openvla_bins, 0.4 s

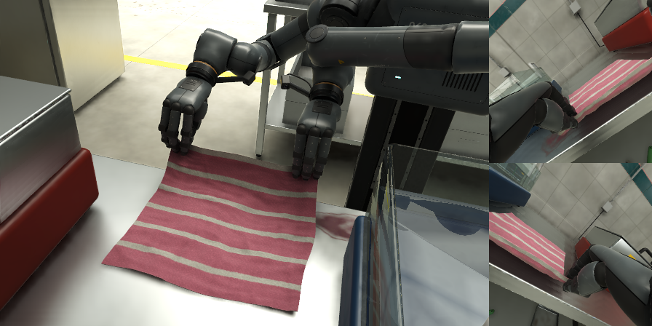R -120 -33 797, -21 95 24, -32 16 -93, 0, tips 16 39 125, 24 52 125, 6 50 126, -13 47 121. L 105 13 756, -17 96 21, 21 -17 96, 0, tips 16 -40 125, 24 -52 125, 6 -51 126, -13 -48 121. Camera 1386, 6 -81 -58

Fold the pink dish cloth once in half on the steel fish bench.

128 95 88 156 136 119 0 128 127 129 128 128 128 128 128 128 128 128 128 128 96 88 158 134 122 0 128 128 128 128 128 129 128 128 128 128 128 128
